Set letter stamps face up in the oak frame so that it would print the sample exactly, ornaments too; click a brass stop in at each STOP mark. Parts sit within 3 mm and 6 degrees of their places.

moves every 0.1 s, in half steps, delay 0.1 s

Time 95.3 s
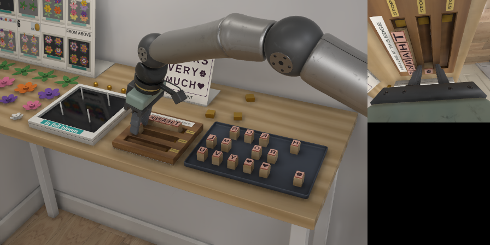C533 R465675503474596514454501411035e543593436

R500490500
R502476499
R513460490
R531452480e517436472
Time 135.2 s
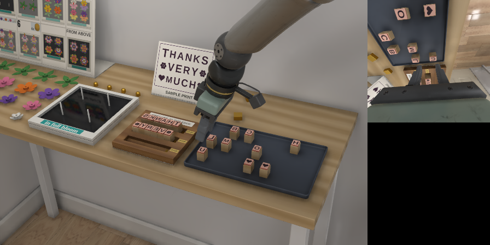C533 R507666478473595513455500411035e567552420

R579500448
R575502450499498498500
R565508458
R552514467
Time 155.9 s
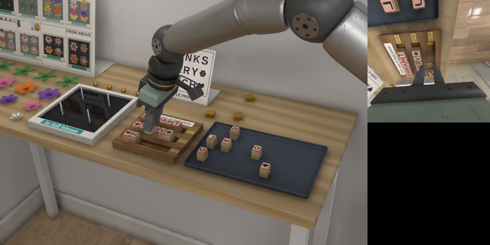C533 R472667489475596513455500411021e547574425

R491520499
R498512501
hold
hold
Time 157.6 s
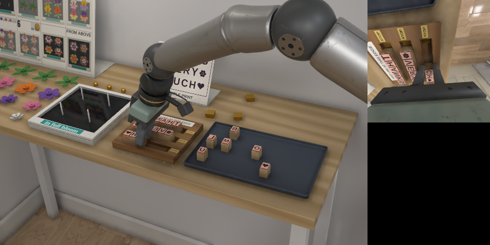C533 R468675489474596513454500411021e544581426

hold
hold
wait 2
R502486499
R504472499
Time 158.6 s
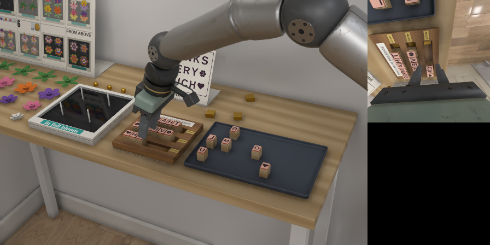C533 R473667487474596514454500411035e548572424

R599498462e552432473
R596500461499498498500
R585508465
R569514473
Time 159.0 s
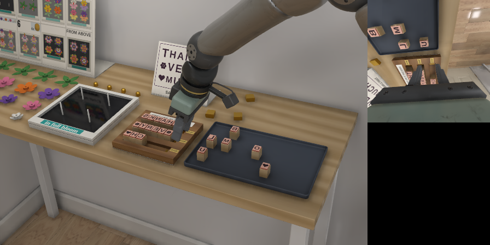C533 R494666479474596513455500411035e560557418

R540516482
R517518493
R504514499500498500500
R502506499
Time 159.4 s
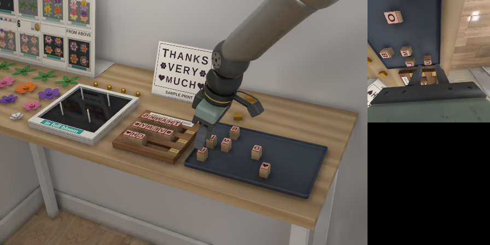C533 R504669475474596513455500410035e565553418

hold
hold
R500508500
R500516500
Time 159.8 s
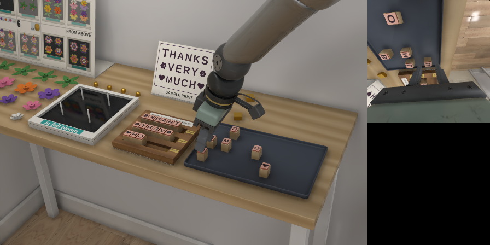C533 R504670475474596513456500410035e565553418

R501524502
R503528501
R503524501
R500514500
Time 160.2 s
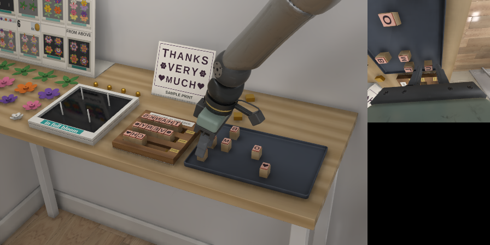C533 R505675475474596513456500410035e564555421

R500506500
R500502500
hold
R500500500500500500465
hold
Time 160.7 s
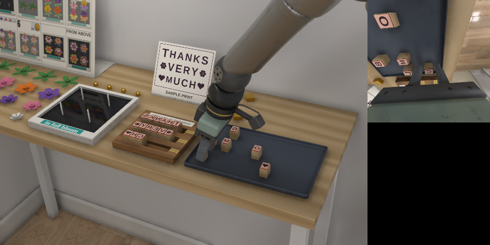C533 R505677475474596513456500410035e563556422

hold
hold
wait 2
R500488500
R498472501
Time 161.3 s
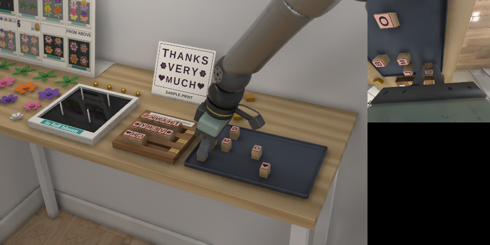C533 R505677475474596513456500410021e563556422

R487450505
R470440512
R440458521499502498500
R412484532
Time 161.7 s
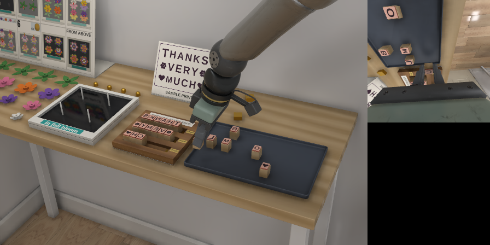C533 R502667477474596513456500410021e565553418

R400500536500502500500
R405504537501504502500
R419516529
R438528522e458560514
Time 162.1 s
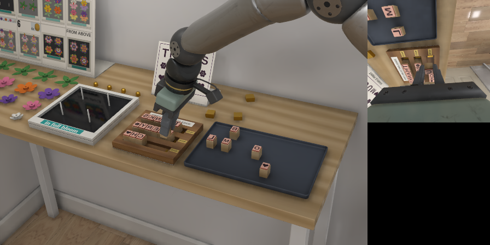C533 R481665484475596513454500411021e553566421

R466528513
R489524504
R500512500
R500506500
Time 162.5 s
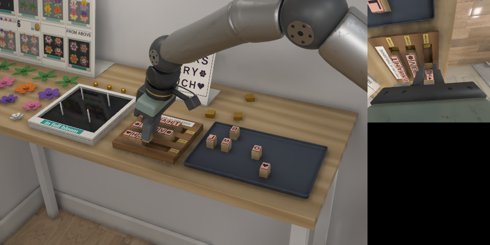C533 R472671487475596513454500411021e547575423

hold
hold
hold
R502504499
R502508499
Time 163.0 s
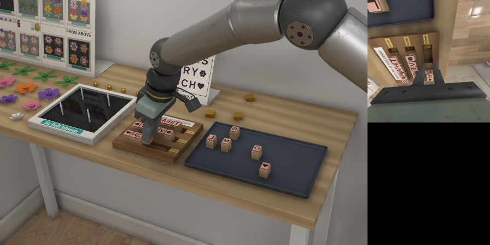C533 R472672487474596513454500411021e546575424

R500512500
R500514500
R500512500
R500508500
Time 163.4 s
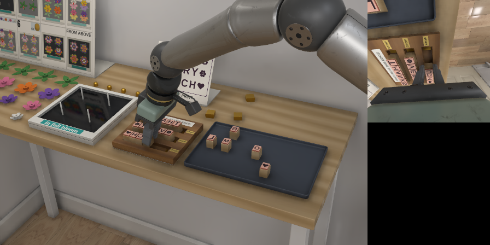C533 R473674487474596513454500411021e546576424

R499504503
R497502503
hold
hold
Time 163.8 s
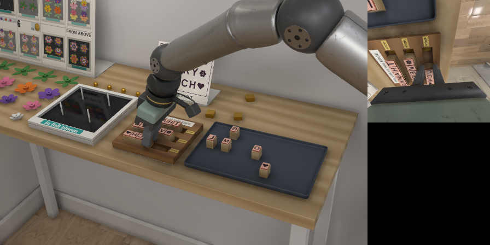C533 R472675487474596513454500411021e546577425

hold
R500500500500500500514
hold
hold
hold
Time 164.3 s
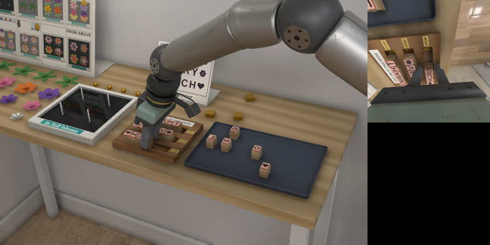C533 R472675487474596513454500411035e546577425

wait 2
R500490500
R504476499
R519458499
R540452497
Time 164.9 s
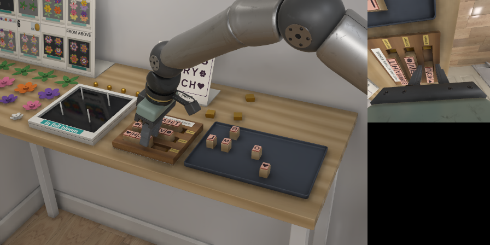C533 R472673487474596513454500411035e546576424

R569466495
R591488491500498500500
R601498491
R601500491
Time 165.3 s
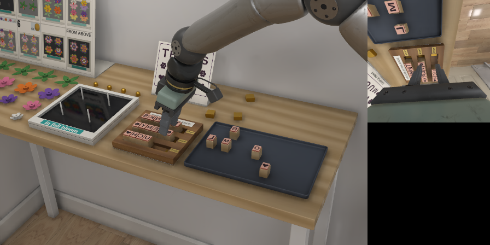C533 R487666486474596514455500411035e556563422

R599500490
R597502490500498500500
R584508491
R567514496
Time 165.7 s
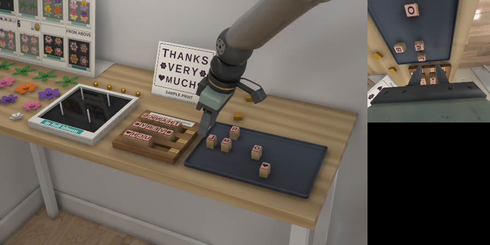C533 R509666484473595514455500411035e569552422

R537516496
R516516498
R504512499
hold
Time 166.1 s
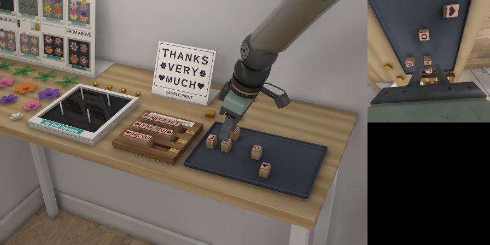C533 R519669483473595513456500410035e574550424

hold
hold
R501510502e490506502
R501518502
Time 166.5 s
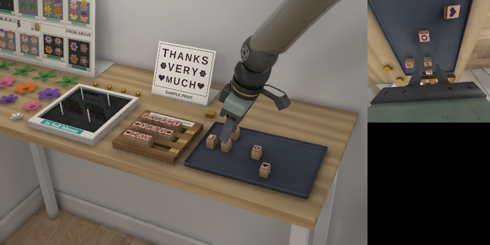C533 R519670483473595513456500410035e574550424

R500526500
R503528501499500498500
R503524501
R501514502
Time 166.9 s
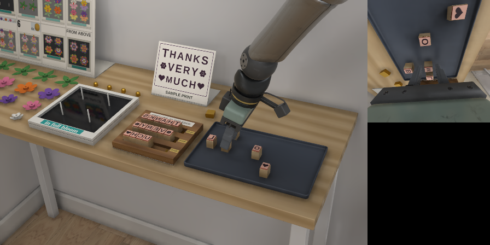C533 R519675484474596513456500410035e571553426

hold
R500502500
R500502500498500501465
hold
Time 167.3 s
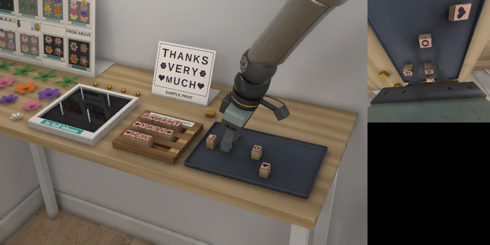C533 R519677484474596513456500410035e571554427

hold
hold
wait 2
R499488498
R497472499
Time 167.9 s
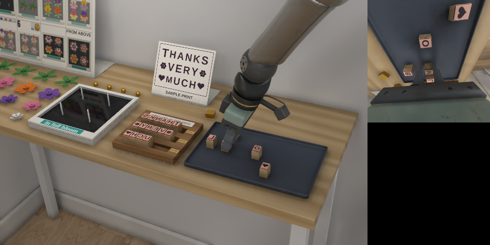C533 R519677484474596512456499410021e571554428

R489452500
R475440503
R443456503
R413482504
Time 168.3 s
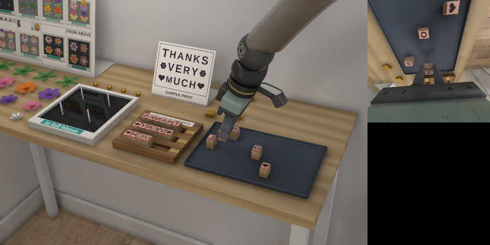C533 R517667484474596512456499410021e572551423

R399498505502502499500
R397500506
R396502504501502502500
R401504504
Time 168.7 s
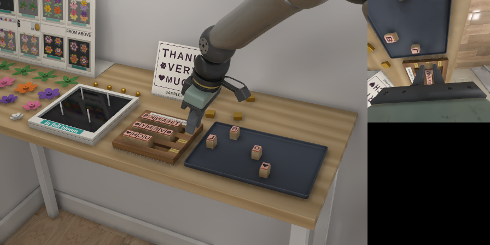C533 R496665485475596513455500411021e561558421

R422516503
R445530502
R471530503
R492522501
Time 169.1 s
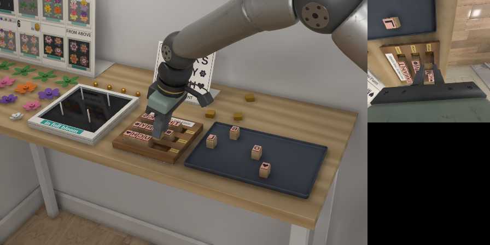C533 R478669485475596513454500411021e550569423

R500512500
hold
hold
hold
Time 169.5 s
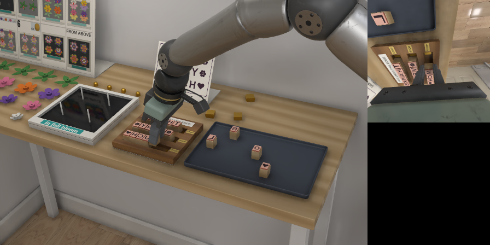C533 R477672485474596513454500411021e549571423

R500504500
R499510498
R499514498
R500514500
R501510502
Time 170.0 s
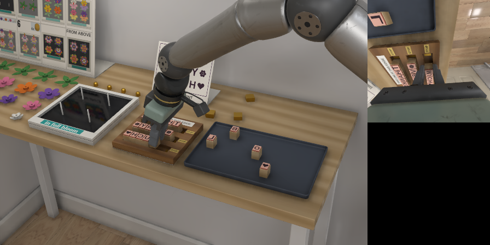C533 R477674485474596513454500411021e549572424

R498506501
R498504501
R496504501
hold
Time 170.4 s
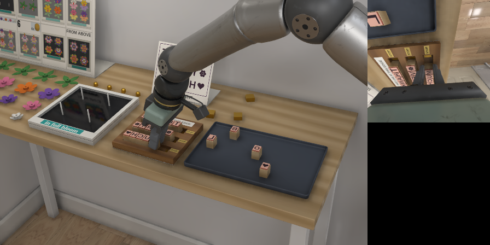C533 R476676485474596513454500411021e548573424

hold
hold
R500500500500502500514
hold
hold
